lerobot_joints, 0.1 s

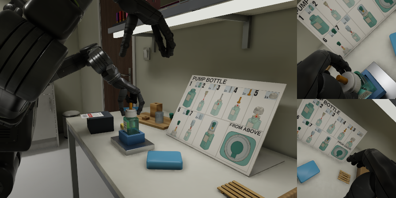R joints 156 68 -92 104 -79 103 -143, 395 -348 360, 0 0 -100, 100 0 0, 96, tips 15 -12 123, 21 106 124, 4 106 125, -13 107 122, -28 104 102. L joints 123 7 -93 106 75 -85 98, 443 -89 139, 1 -3 -100, -100 7 -1, 42, tips 15 -16 125, 23 -73 126, 7 -74 126, -10 -40 66, -21 -39 59. Torso joints 182. Base. Camera 174 -870 347, 39 90 -19, 92 -40 -1
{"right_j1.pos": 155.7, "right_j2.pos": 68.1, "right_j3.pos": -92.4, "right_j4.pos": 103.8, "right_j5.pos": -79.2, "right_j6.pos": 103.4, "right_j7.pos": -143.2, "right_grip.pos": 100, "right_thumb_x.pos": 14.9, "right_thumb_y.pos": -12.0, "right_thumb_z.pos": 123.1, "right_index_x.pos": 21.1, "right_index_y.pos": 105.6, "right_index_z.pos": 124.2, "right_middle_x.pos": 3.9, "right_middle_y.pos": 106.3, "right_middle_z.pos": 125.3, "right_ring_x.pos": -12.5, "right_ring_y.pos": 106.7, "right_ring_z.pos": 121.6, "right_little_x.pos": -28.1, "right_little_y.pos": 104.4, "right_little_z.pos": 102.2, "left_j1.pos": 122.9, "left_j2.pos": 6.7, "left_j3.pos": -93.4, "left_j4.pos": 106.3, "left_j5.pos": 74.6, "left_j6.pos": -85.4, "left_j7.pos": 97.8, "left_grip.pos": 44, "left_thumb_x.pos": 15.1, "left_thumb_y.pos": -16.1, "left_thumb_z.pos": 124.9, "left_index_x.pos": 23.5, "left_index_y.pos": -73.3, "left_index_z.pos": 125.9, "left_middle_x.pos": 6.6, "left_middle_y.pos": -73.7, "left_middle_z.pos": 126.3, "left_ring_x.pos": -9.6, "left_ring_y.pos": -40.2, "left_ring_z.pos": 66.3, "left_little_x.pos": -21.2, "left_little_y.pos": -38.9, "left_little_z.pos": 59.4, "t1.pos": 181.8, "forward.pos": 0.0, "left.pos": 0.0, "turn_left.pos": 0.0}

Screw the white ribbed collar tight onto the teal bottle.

{"right_j1.pos": 155.8, "right_j2.pos": 68.2, "right_j3.pos": -92.4, "right_j4.pos": 103.8, "right_j5.pos": -79.2, "right_j6.pos": 103.4, "right_j7.pos": -143.3, "right_grip.pos": 100, "right_thumb_x.pos": 14.9, "right_thumb_y.pos": -12.0, "right_thumb_z.pos": 123.1, "right_index_x.pos": 21.1, "right_index_y.pos": 105.6, "right_index_z.pos": 124.3, "right_middle_x.pos": 3.9, "right_middle_y.pos": 106.3, "right_middle_z.pos": 125.3, "right_ring_x.pos": -12.6, "right_ring_y.pos": 106.7, "right_ring_z.pos": 121.6, "right_little_x.pos": -28.2, "right_little_y.pos": 104.3, "right_little_z.pos": 102.2, "left_j1.pos": 122.9, "left_j2.pos": 6.8, "left_j3.pos": -93.4, "left_j4.pos": 106.4, "left_j5.pos": 74.8, "left_j6.pos": -85.5, "left_j7.pos": 97.6, "left_grip.pos": 29, "left_thumb_x.pos": 15.1, "left_thumb_y.pos": -21.1, "left_thumb_z.pos": 123.9, "left_index_x.pos": 23.5, "left_index_y.pos": -70.3, "left_index_z.pos": 124.9, "left_middle_x.pos": 6.6, "left_middle_y.pos": -69.7, "left_middle_z.pos": 124.3, "left_ring_x.pos": -9.7, "left_ring_y.pos": -40.3, "left_ring_z.pos": 66.3, "left_little_x.pos": -21.0, "left_little_y.pos": -38.8, "left_little_z.pos": 59.5, "t1.pos": 181.8, "forward.pos": -0.1, "left.pos": 0.1, "turn_left.pos": 0.0}
